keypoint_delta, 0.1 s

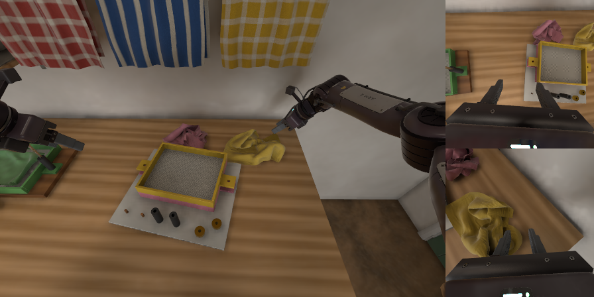R 223 524 603, -45 84 31, 56 0 83, 37. L -383 341 330, 17 89 42, 97 -8 -23, 69. Base. Head 0 47. Camera 595, 0 73 68, 100 0 0

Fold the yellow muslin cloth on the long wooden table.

R500508501504500505497500495 L500500500500501500500500500 B500500500
